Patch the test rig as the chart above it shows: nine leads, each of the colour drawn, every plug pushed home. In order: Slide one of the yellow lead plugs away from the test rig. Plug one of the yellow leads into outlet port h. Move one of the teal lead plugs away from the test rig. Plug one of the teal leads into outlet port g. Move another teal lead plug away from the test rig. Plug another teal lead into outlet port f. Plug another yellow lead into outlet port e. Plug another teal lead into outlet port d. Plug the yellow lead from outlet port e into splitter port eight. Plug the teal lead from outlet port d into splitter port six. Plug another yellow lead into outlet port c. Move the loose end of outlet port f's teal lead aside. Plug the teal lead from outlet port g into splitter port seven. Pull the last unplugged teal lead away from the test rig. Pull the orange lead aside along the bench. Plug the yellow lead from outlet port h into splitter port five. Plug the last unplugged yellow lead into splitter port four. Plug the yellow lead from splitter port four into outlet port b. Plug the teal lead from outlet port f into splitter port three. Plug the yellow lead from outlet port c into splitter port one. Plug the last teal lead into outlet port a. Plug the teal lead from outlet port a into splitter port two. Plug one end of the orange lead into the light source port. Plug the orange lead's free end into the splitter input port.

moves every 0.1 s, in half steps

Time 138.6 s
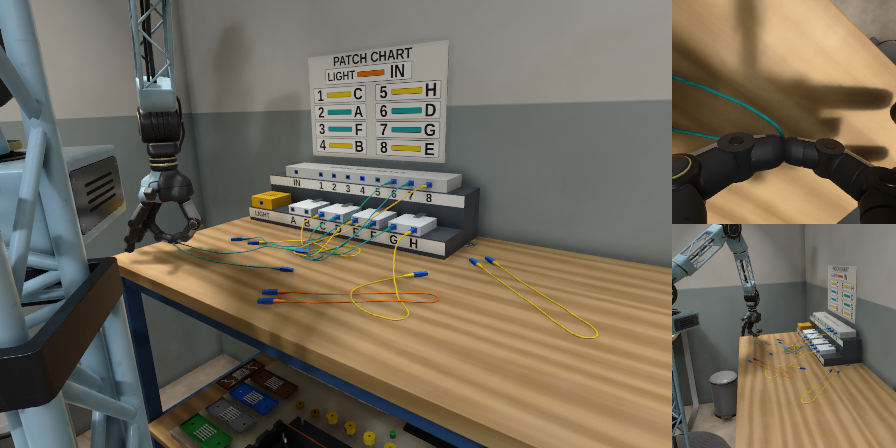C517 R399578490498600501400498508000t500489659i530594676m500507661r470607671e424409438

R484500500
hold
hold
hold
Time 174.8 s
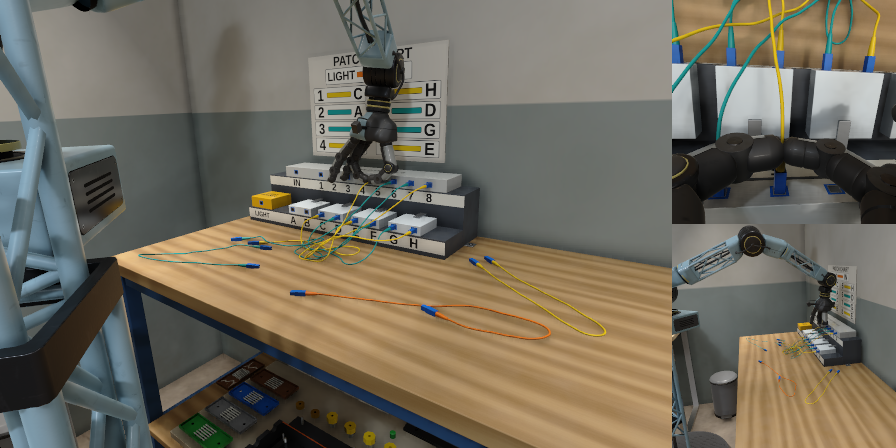C517 R521551515485599499423489563000t500488658i530595676m500507661r470599675e489433421

R509500513
hold
hold
R506498508r500501499
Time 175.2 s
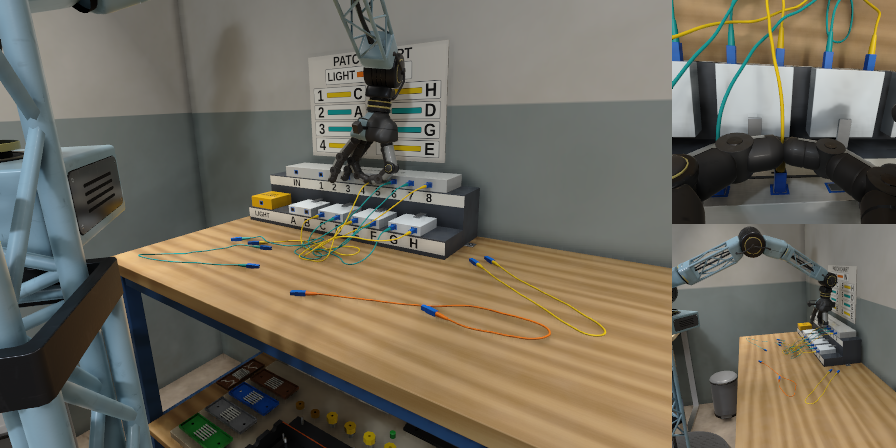C517 R521551515485599498423489563000t500488658i530595676m500507661r470599675e490433421

R503498503t500514491i500507497m500478485r500503498
R502498500t500504496i500520489m500493494r500513492
R500496498t500501500m500501499r500523484
R500480494500498500500t500496500i500518488m500506500r500521485
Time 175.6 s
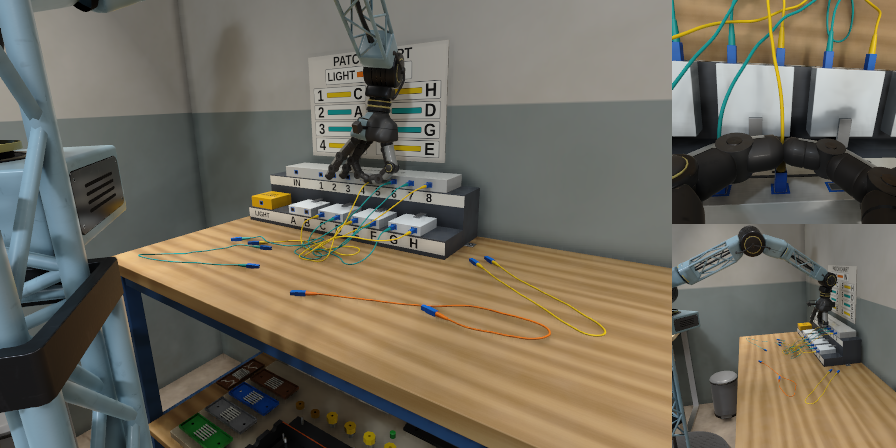C517 R521551515485599499423489563000t500488658i530611668m500508660r470610668e489432420

R501466486500496498500t500492500i500513490m500510499r500515488
R517464465500486498500t500489499i500510492m500512499r500506495
R536478445501474496500t500493500m500507500e525476459
R562498425501464496500t500497500e536484447
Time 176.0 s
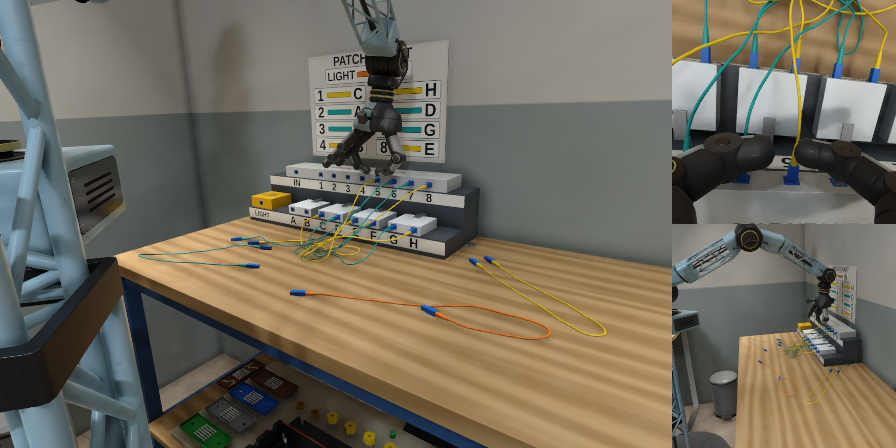C517 R524545508487599498417491555016t500480657i530623658m500519659r470624657e491426415

R577510412501458494500m500499500e539486444
R583510405501454494500m500499500
R585506406501452494500
R585506406503452495500
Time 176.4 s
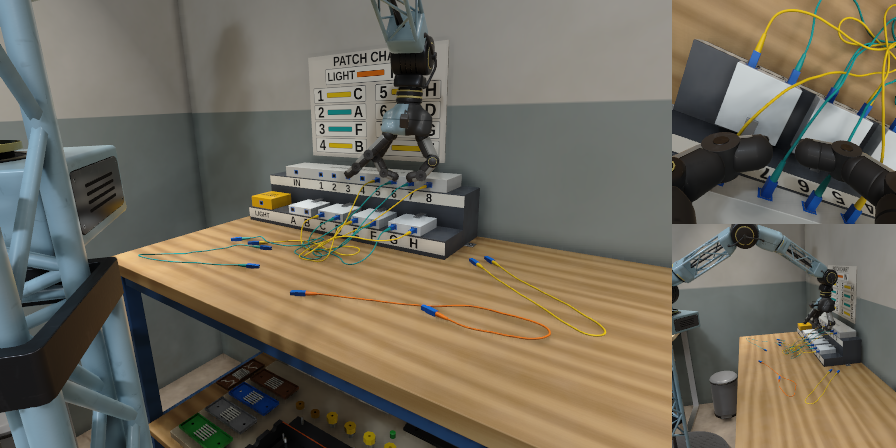C517 R541547490492600496404494526016t500479658i530623658m500519660r470624657e499424402

R583508407503454495500
R583520407503456495500
R580534411503456495500
R574558417505460495500
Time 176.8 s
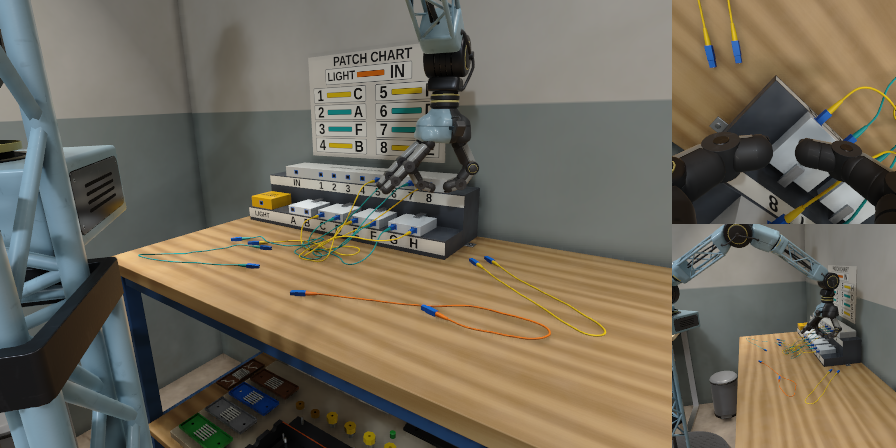C517 R558551471497600497400497493016t500479658i530623658m500519660r470624657e507423389

R566574426505464495500
R552584439505470497500
R540580454503476497500e539550468
R523564473502486499500e527542482
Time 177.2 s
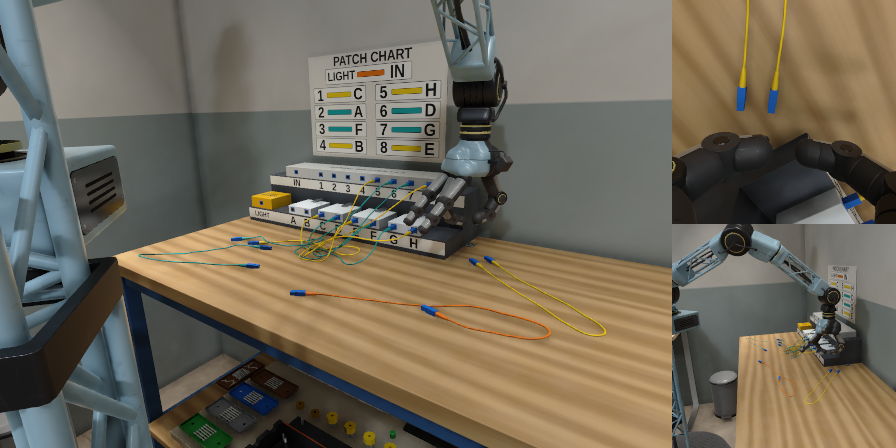C517 R570567458499600500405499470016t500479658i530623658m500519660r470624657e516432380

R512546486500494498500e516528496
R503522497
R498508500
hold
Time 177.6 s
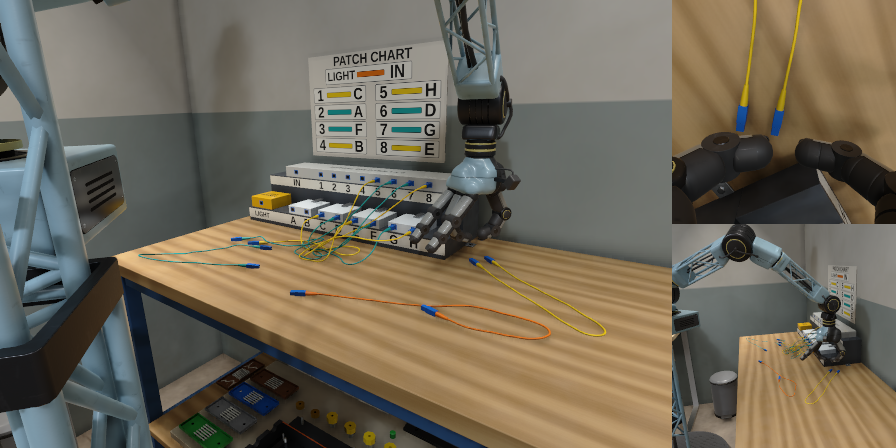C517 R572573456500600500405500468016t500479658i530623658m500519660r470624657e518436380

hold
R504510491500500502500
R507524481499498504500
R509538471499498506500
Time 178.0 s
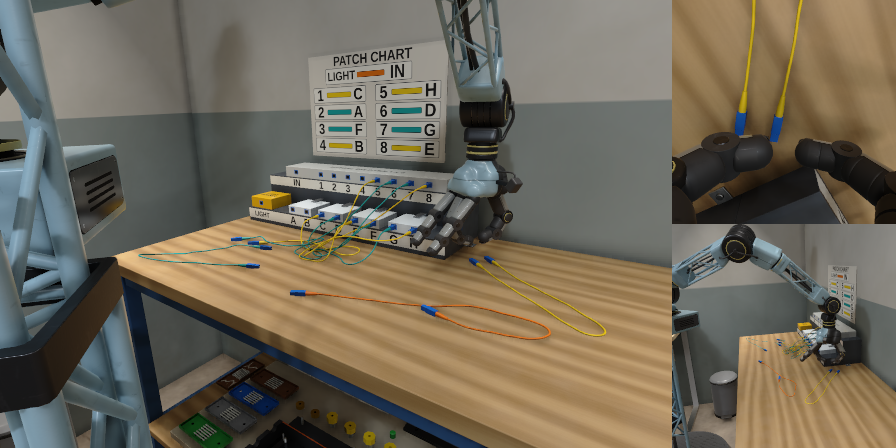C517 R572575454499600499406499467016t500479658i530623658m500519660r470624657e519438379

R509542471499498506500
R508542477499498506500
R503538486t500501500m500499500
R500532494t500505500m500495500
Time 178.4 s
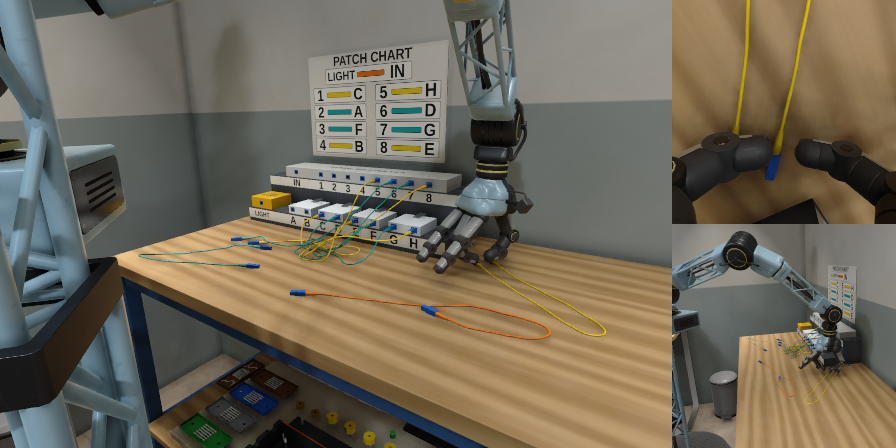C517 R574584450495600498406494466016t500479658i530623658m500518660r470624657e523445377

R500522498
Rm500495500
Rt500504500m500495500
Rm500495500
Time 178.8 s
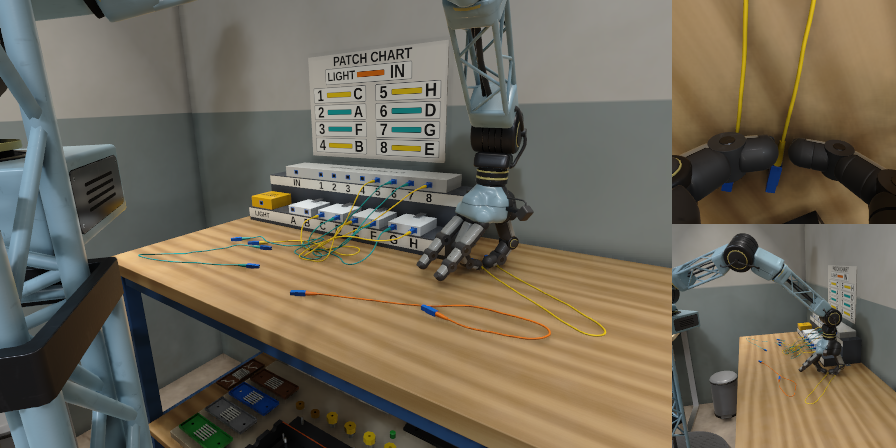C517 R574586449495600499406495466006t500484658i530623658m500513660r470624657e523446377

Rt500504500m500495500
R498504500t500504500m500495500
Rt500504500
Rt500501500m500499500
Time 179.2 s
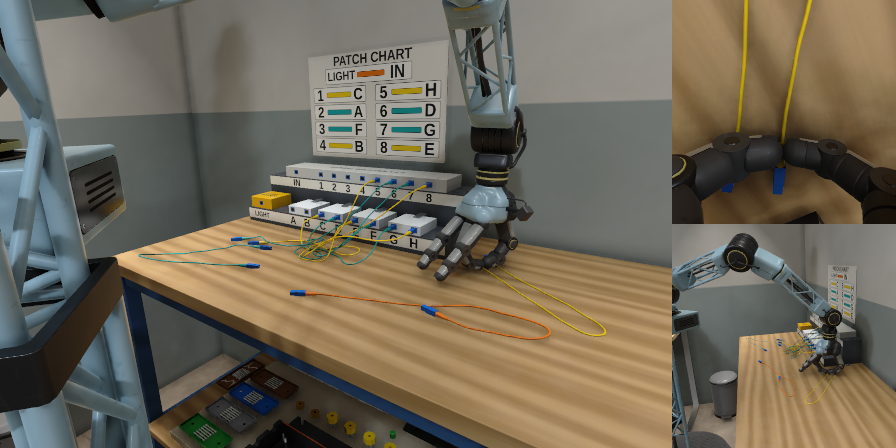C517 R574586449496600499406495466000t500487658i530623658m500508660r470624657e523446377

Rt500505497i500499500m500490494r500497502
Rt500511492i500496503m500481486r500493506
Rt500516489i500493506m500474480r500493506
R498500500t500516489i500493505r500492506
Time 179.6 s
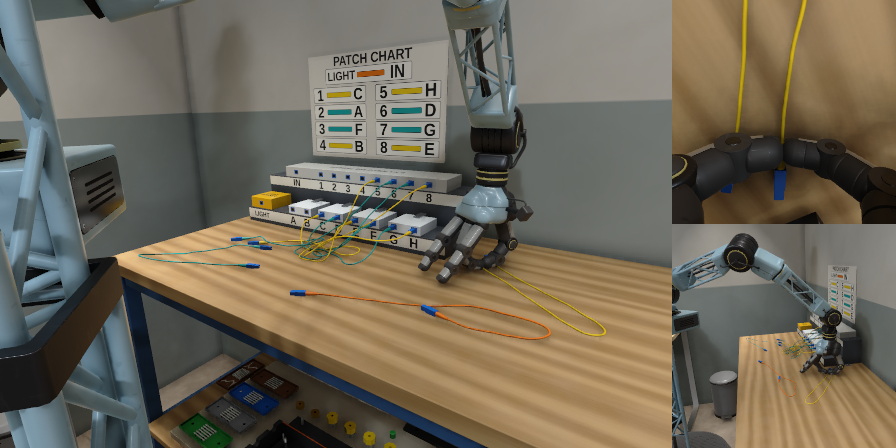C517 R574587449495600499406495466000t500488658i530616664m500508660r470619662e523446377

R496480499t500517489i500494504m500473480r500492506
R492454500500502502500i500495504r500492506
R479418501498506501500i500492505r500492505
R461398501498512500500t500517488i500492505r500492505
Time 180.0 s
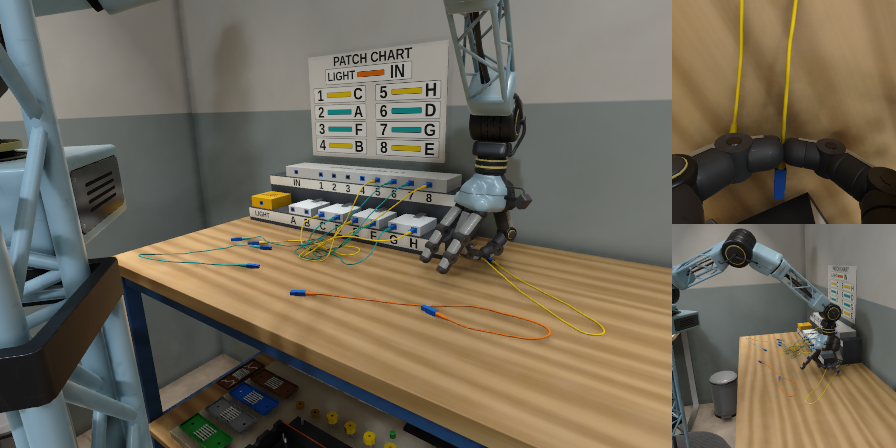C517 R572578449495600498406494468000t500488658i530609669m500508660r470610668e521440376

R435394503498524500500i500495503r500492505
R415402504496534501500i500496502r500492505
R400414512494538500500i500496502r500493504
R393426523494540500500
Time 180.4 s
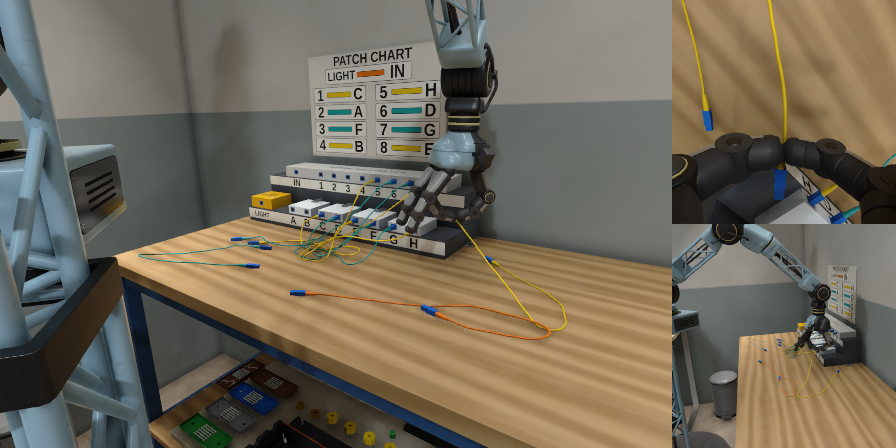C517 R556558450496600497401495488000t500488658i530602673m500508660r470600674e509418376

R390440537493540502500i500496502
R390454551495540503500e443452537
R391470566495538503500
R393482574495536503500i500498501r500498500
